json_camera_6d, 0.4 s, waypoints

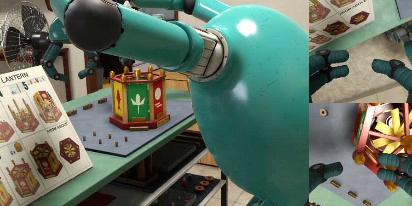R -100 -132 1487, 6 98 19, 30 17 -94, 45, tips 0 -32 130, 12 30 130, -12 30 131. L -192 -54 993, 3 97 25, 85 -16 50, 29, tips 0 24 130, 12 -23 131, -12 -23 131. Base. Camera 445, -4 -97 -26
{"right": {"position": [-0.100, -0.132, 1.487], "rotation": [0.953, -0.117, 0.278, 0.295, 0.168, -0.941], "gripper": 0.045, "thumb": [0.000, -0.032, 0.130], "index": [0.012, 0.030, 0.130], "middle": [-0.012, 0.030, 0.131]}, "left": {"position": [-0.192, -0.054, 0.993], "rotation": [-0.527, -0.199, 0.826, 0.849, -0.160, 0.503], "gripper": 0.029, "thumb": [0.000, 0.024, 0.130], "index": [0.012, -0.023, 0.131], "middle": [-0.012, -0.023, 0.131]}, "base": [0.000, 0.000, 0.000]}

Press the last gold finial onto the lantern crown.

{"right": {"position": [-0.053, -0.164, 1.504], "rotation": [0.926, -0.135, 0.352, 0.372, 0.173, -0.912], "gripper": 0.045, "thumb": [0.000, -0.032, 0.130], "index": [0.012, 0.031, 0.130], "middle": [-0.012, 0.030, 0.131]}, "left": {"position": [-0.192, -0.054, 0.993], "rotation": [-0.527, -0.198, 0.826, 0.849, -0.160, 0.504], "gripper": 0.029, "thumb": [0.000, 0.024, 0.130], "index": [0.012, -0.023, 0.131], "middle": [-0.012, -0.023, 0.131]}, "base": [0.000, 0.000, 0.000]}
